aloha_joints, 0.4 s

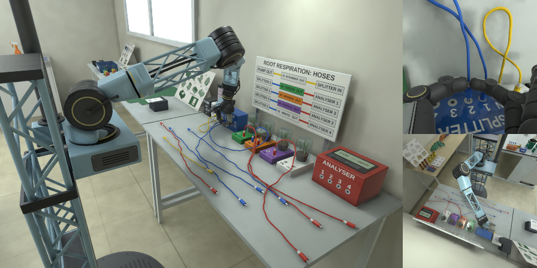R joints 11 70 51 81 -47 45 -47, 807 325 51, 2 27 -96, -6 96 27, 1, tips 0 -15 158, 30 116 164, 0 9 160, -30 115 165. Torso joints 606. Base. Camera -23 -839 659, 46 78 -43, 86 -51 0
[0.185, 1.214, 0.885, 1.416, -0.822, 0.782, -0.818, 0.01, 0.000, -0.015, 0.158, 0.030, 0.116, 0.164, 0.000, 0.009, 0.160, -0.030, 0.115, 0.165, 0.606, 0.000, 0.000, 0.000]

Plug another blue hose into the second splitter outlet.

[0.175, 1.230, 0.883, 1.391, -0.821, 0.788, -0.828, 0.00, 0.000, -0.012, 0.156, 0.030, 0.116, 0.164, 0.000, 0.004, 0.158, -0.030, 0.120, 0.161, 0.606, 0.000, 0.000, 0.000]
